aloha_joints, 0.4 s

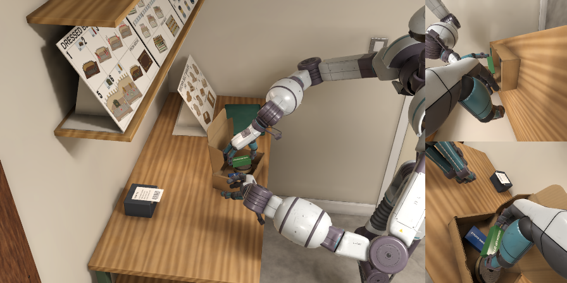R joints 67 41 -75 110 32 -74 46, 670 -95 962, 6 -20 -98, 94 34 -1, 78, tips 22 7 153, 30 106 154, 6 106 155. L joints 34 37 -29 95 -84 54 55, 715 114 967, 75 -43 -51, 47 88 -4, 40, tips 22 -28 153, 29 -88 154, 6 -88 154. Torso joints 563. Base. Camera 699 1495 2149, 5 -82 -57, -100 -5 0
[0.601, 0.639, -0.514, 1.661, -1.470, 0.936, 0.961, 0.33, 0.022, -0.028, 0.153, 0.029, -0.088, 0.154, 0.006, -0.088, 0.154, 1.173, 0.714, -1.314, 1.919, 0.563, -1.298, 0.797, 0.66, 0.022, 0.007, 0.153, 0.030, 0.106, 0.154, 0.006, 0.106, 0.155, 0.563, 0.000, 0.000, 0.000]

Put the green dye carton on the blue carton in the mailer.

[0.601, 0.639, -0.513, 1.659, -1.468, 0.937, 0.959, 0.33, 0.021, -0.028, 0.153, 0.029, -0.088, 0.154, 0.006, -0.088, 0.154, 1.177, 0.683, -1.312, 1.880, 0.556, -1.290, 0.789, 0.53, 0.023, 0.033, 0.151, 0.030, 0.088, 0.153, 0.006, 0.098, 0.154, 0.563, 0.000, 0.000, 0.000]
